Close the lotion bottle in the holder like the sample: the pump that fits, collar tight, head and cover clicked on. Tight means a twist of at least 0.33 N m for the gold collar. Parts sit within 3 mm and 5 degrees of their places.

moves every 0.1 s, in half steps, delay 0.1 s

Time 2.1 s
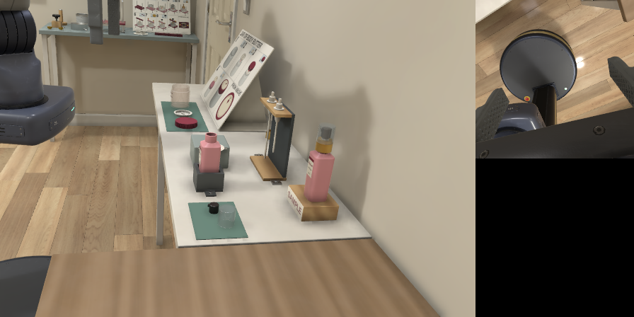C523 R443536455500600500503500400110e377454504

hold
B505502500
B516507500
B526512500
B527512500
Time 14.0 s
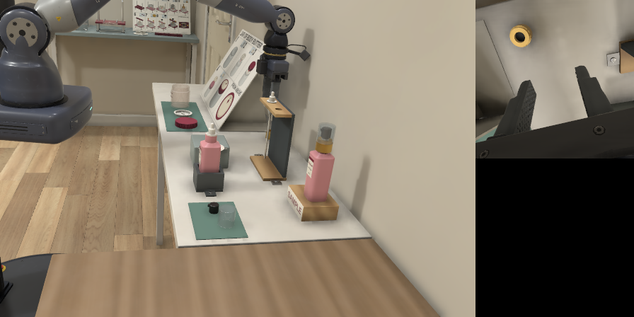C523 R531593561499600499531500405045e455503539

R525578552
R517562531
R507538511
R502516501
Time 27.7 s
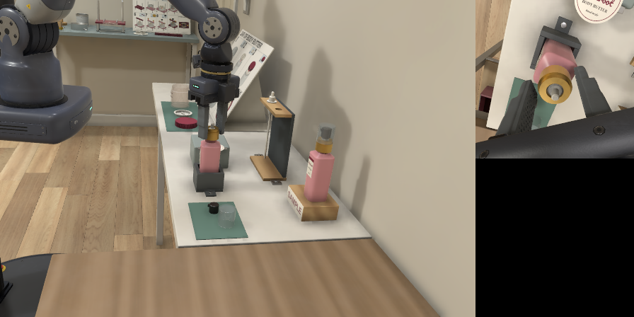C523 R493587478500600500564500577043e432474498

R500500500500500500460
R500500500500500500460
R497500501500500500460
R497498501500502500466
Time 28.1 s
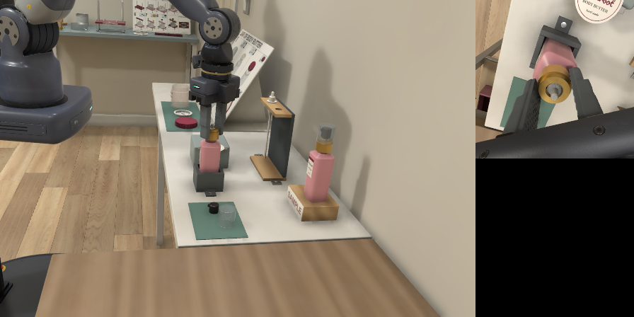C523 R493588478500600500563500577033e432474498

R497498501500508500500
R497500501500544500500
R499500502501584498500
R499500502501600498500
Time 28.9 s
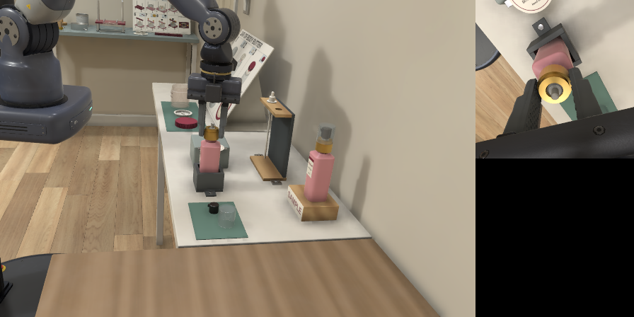C523 R493588478500600500597500478033e432474498

R500500500501606498500
R500500500500606500500
R500500500500604500500
R500500500498604499500
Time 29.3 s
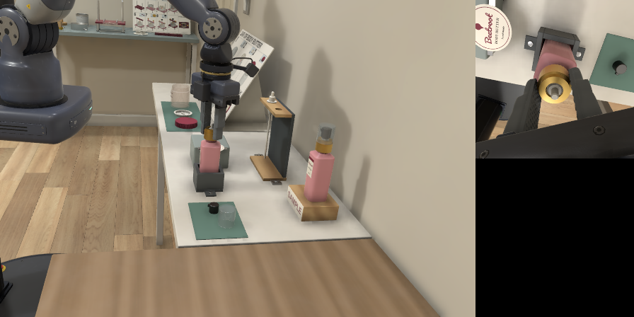C523 R493588478499600500552500415033e432474498

R500500500499606497500
R500500500501606498500
R498500499501606498500
R498500499500606500500
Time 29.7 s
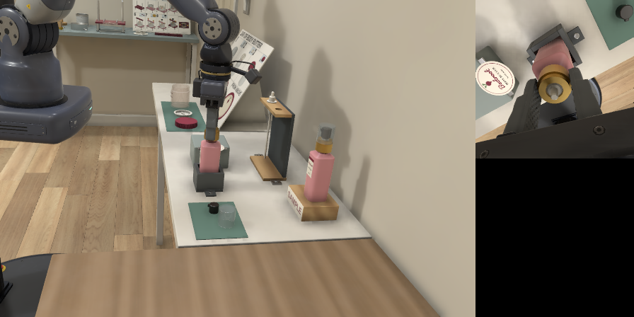C523 R493588478500600500477500403033e432474498

R500500500500606500500
R500500500500606500500
R498500499498606499500
R497500501498604499500
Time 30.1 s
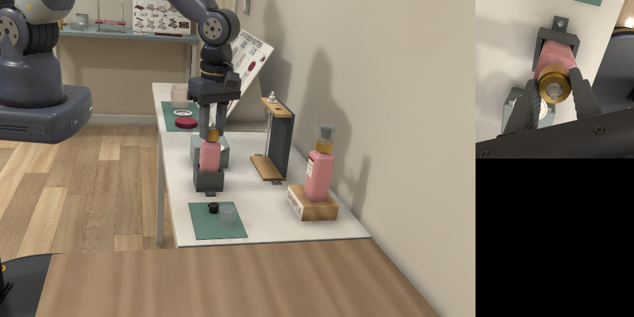C523 R493588478500600500414500448033e432474498

R498500499500606500500
R498500499500606500500
R498500499500598500500
R498500499500562500500
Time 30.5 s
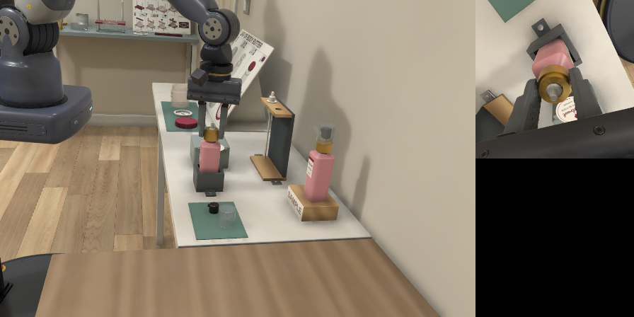C523 R493588478500600500403500523033e432474498

R498500499500522500500
hold
hold
hold
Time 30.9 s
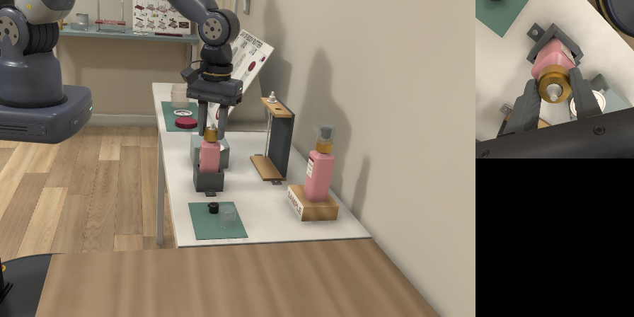C523 R493588478500600500405500532033e432474498

R497500501500500500510
R499500502500492500500
R500500500500456500500
R498498499500418500500
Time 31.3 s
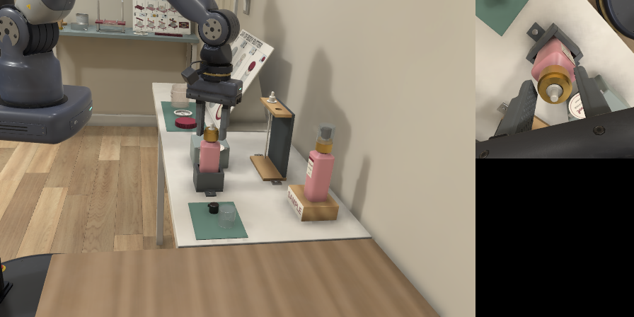C523 R493588478500600500402500519043e432474498

R498498499500398500500
R498498499500394500500
R500500500500394500500
R499498502500394500500
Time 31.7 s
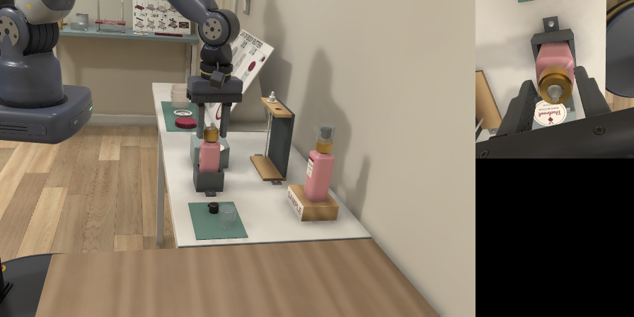C523 R493588478500600500411500454043e432474498

R497498501500394500500
R497498501500394500500
R498500499500394500500
R500500500500394500500
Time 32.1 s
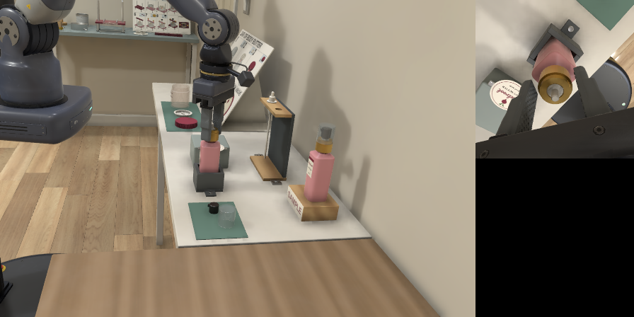C523 R493588478500600500470500405043e432474498

R498498499500394500500
R498498499500394500500
R497498501500394500500
R499500502500394500500
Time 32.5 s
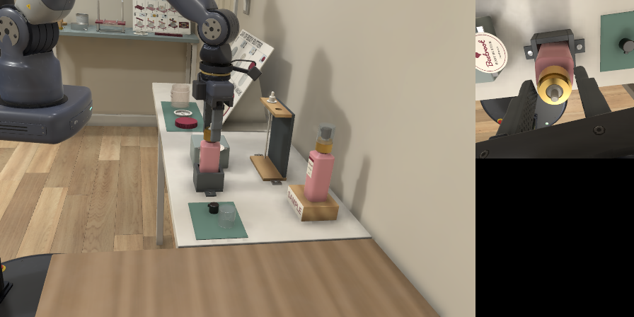C523 R493588478500600500555500417043e432474498

R499500502500394500500
R498498499500396500500
R498498499500394500500
R498498499500394500500
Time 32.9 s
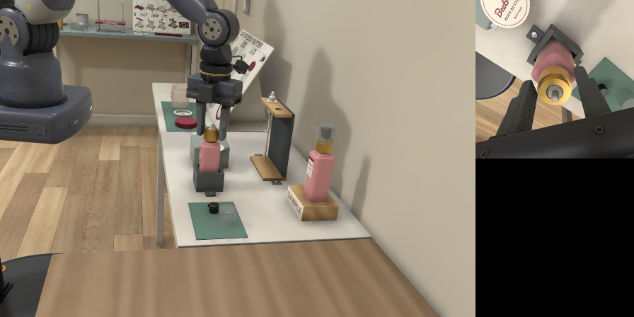C523 R493588478500600500598500481043e432474498

R498500499500394500500
R498500499500392500500
R498500499500392500500
R499498502500402500500
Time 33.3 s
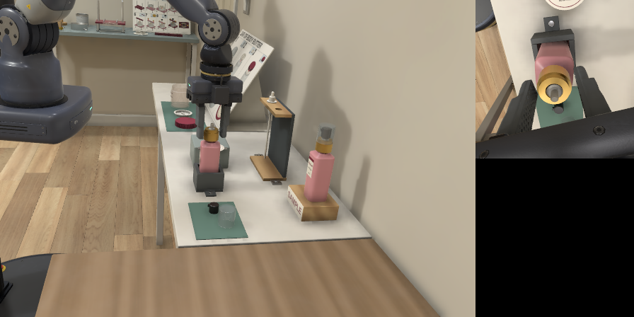C523 R493588478500600500587500549043e432474498

R499498502500440500500
hold
hold
R498500499500500500460
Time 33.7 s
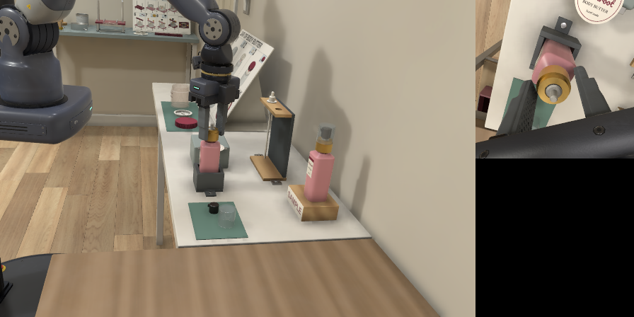C523 R493588478499600500564500577043e432474498

R498500499500500500460
R498498499498500499461
hold
R497498501500508500500
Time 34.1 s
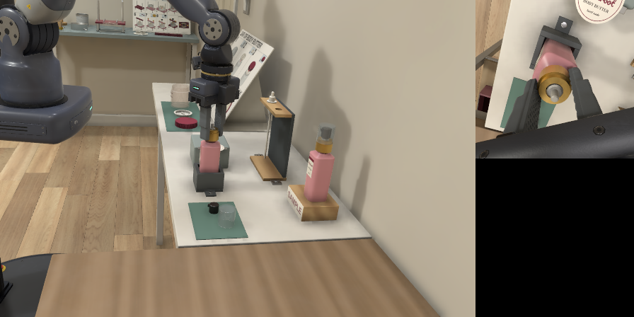C523 R493588478500600500564500577033e432474498

R498498499500544500500
R498500499500584500500
R497500501500604500500
R499500502500606500500
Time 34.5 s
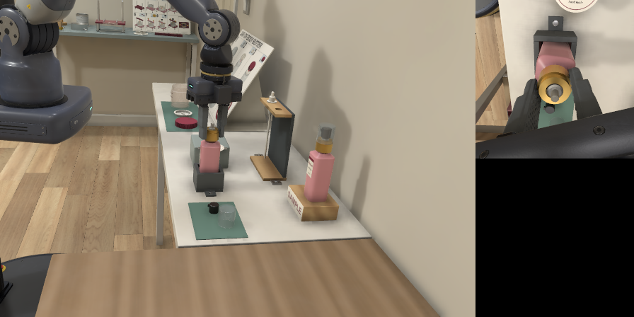C523 R493588478500600500590500544033e432474498

R499500502500606500500
R499500502500606500500
R497500501500608500500
R500500500500606500500
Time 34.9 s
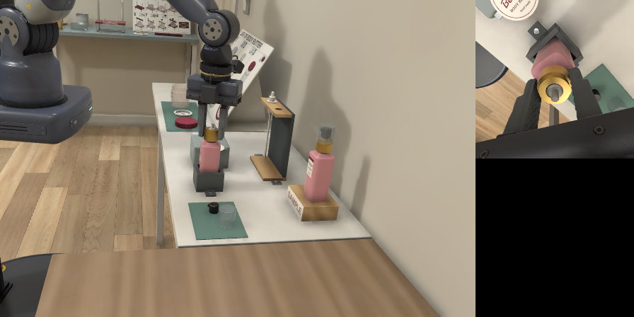C523 R493588478500600500594500467033e432474498

R500500500500606500500
R500500500500608500500
R497500501501606498500
R497500501499606497500
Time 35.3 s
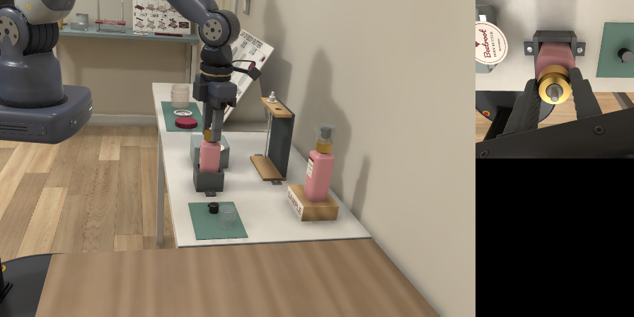C523 R493589478499600500543500410033e432474498

R500500500500606500500
R500500500500606500500
R500500500500608500500
R500500500501608498500
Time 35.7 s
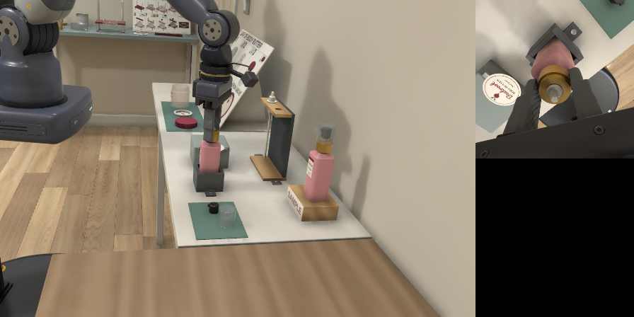C523 R493589478500600500465500406033e432474498

R498500499501606498500
R500500500500606500500
R500500500500608500500
R500500500498600499500
